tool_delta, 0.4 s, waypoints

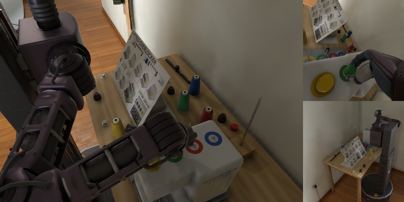R 49 488 301, -3 100 -4, 52 4 85, 24, tips 13 20 105, 20 56 105, 4 56 105, -8 36 47, -18 35 43. Base. Camera 769, -2 72 70, 100 2 0

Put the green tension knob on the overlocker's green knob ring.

R500500514500500500485t502518495i500492498m501491496r500499500l500500500 B500500500
